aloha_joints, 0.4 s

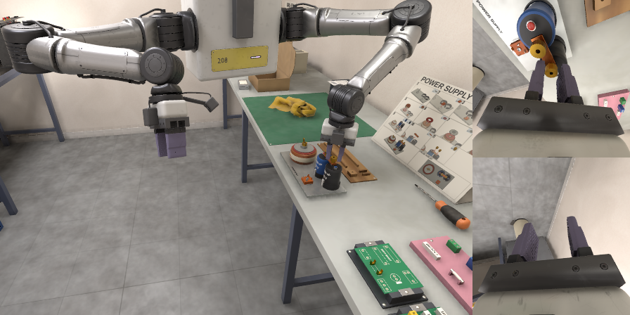R joints 94 68 -97 124 -113 78 -43, 485 -329 1110, 40 -8 -91, 90 24 37, 46. L joints 99 34 -126 114 -96 59 -146, 446 159 969, 0 0 -100, 71 71 0, 22. Torso joints 502. Base. Camera 1048 -411 1429, -79 33 -52, 38 92 0
[1.731, 0.601, -2.201, 1.992, -1.674, 1.024, -2.548, 0.23, 1.647, 1.180, -1.700, 2.171, -1.978, 1.361, -0.753, 0.49, 0.502, 0.000, 0.000, 0.000]

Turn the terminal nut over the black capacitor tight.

[1.717, 0.623, -2.157, 2.003, -1.677, 1.066, -1.712, 0.00, 1.647, 1.180, -1.700, 2.171, -1.978, 1.361, -0.753, 0.49, 0.502, 0.000, 0.000, 0.000]
